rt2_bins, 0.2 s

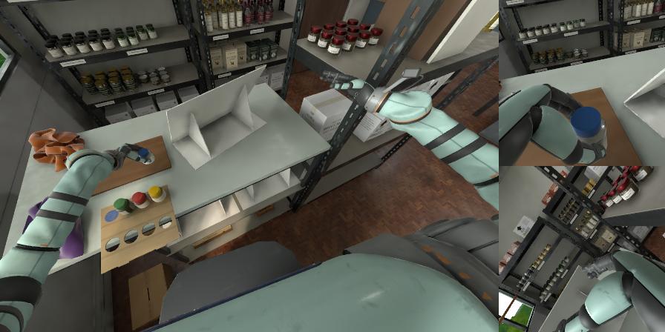R 462 -375 339, 42 90 10, 89 -40 -22, 81, tips 13 -10 103, 18 89 104, 3 90 105. L 589 221 72, 20 -55 -81, -94 -35 1, 40, tips 13 -12 105, 17 -65 105, 3 -65 105. Base. Camera 89 -24 585, 54 -18 -82, -30 -95 1

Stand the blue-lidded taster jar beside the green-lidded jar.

0 128 128 128 128 128 128 0 128 128 128 128 128 128 128 128 128 126 129 159 128 128 122 175 128 128 128 128 128 128 128 128 128 128 128 128
